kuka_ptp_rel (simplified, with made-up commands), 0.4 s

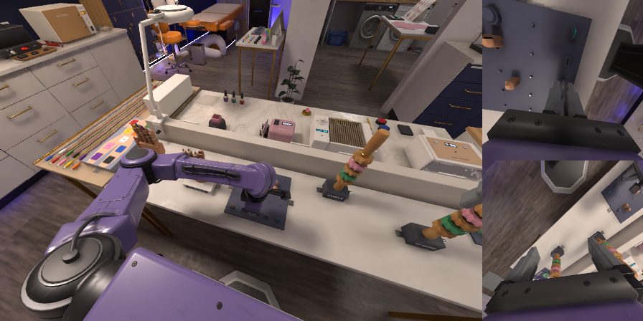R joints 168 69 57 116 66 155 -167, 320 -300 395, 0 0 -100, 50 87 0, 94. L joints 70 37 97 121 -69 -115 -146, 374 67 40, 0 0 -100, -100 -5 0, 13. Torso joints 684. Base. Camera 123 26 616, 61 22 -76, 34 -94 0

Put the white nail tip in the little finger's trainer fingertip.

L: GRIP(0.0)
